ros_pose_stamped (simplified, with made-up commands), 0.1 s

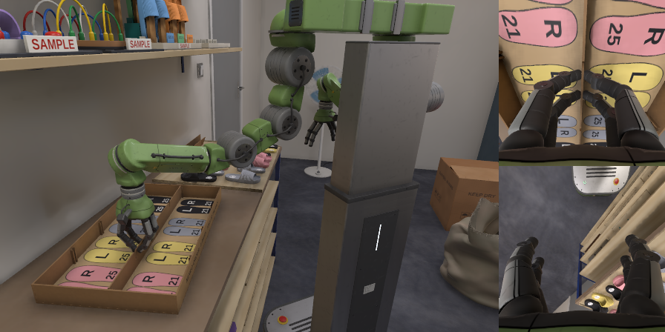R 355 -155 163, 0 0 -100, 0 100 0, 126, tips 18 -74 147, 18 74 147, -18 74 147, -18 -74 147. L 11 684 54, -1 0 -100, 47 88 -1, 0, tips 18 8 145, 18 -6 146, -18 -7 146, -18 8 146. Base. Camera -798 717 575, 85 -38 -36, -40 -92 1
right_pose: {position: {x: 0.3550, y: -0.1550, z: 0.1632}, orientation: {x: 0.000, y: -1.000, z: 0.000, w: 0.001}}
right_gripper: {position: 0.1261}
right_thumb: {thumb_x: 0.0184, thumb_y: -0.0738, thumb_z: 0.1467}
right_index: {index_x: 0.0184, index_y: 0.0737, index_z: 0.1467}
right_middle: {middle_x: -0.0184, middle_y: 0.0737, middle_z: 0.1467}
right_ring: {ring_x: -0.0184, ring_y: -0.0737, ring_z: 0.1467}
left_pose: {position: {x: 0.0108, y: 0.6842, z: 0.0541}, orientation: {x: -0.244, y: -0.970, z: 0.002, w: 0.003}}
left_gripper: {position: 0.0000}
left_thumb: {thumb_x: 0.0184, thumb_y: 0.0076, thumb_z: 0.1454}
left_index: {index_x: 0.0184, index_y: -0.0064, index_z: 0.1463}
left_middle: {middle_x: -0.0184, middle_y: -0.0069, middle_z: 0.1458}
left_ring: {ring_x: -0.0184, ring_y: 0.0075, ring_z: 0.1459}
base: {forward: 0.0000, left: 0.0000, turn_left: 0.000}

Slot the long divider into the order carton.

right_pose: {position: {x: 0.3550, y: -0.1552, z: 0.1632}, orientation: {x: 0.000, y: -1.000, z: 0.001, w: 0.000}}
left_pose: {position: {x: 0.0113, y: 0.6834, z: 0.0503}, orientation: {x: -0.244, y: -0.970, z: 0.002, w: 0.004}}
left_thumb: {thumb_x: 0.0184, thumb_y: -0.0014, thumb_z: 0.1409}
left_index: {index_x: 0.0184, index_y: 0.0063, index_z: 0.1409}
left_middle: {middle_x: -0.0184, middle_y: 0.0033, middle_z: 0.1416}
left_ring: {ring_x: -0.0184, ring_y: -0.0032, ring_z: 0.1412}
